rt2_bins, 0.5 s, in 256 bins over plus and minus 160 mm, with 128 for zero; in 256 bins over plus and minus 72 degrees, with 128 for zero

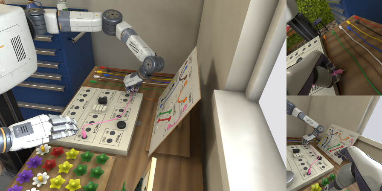R 463 -207 187, 4 56 -83, 67 60 44, 96, tips 15 -12 123, 21 106 124, 4 106 125, -13 107 122, -28 104 102. L 514 282 26, -2 16 -99, 99 14 0, 0, tips 18 -37 124, 16 -58 125, 7 -45 62, -10 -42 56, -22 -42 51. Base. Camera 850 -546 661, -26 76 -60, 94 34 2

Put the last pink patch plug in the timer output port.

0 128 128 128 128 128 128 0 128 128 128 128 128 128 128 128 128 128 128 128 128 128 128 129 121 160 115 126 128 254 128 123 124 129 134 124 128 128 128 128 128 128 128 128 128 128 128 128
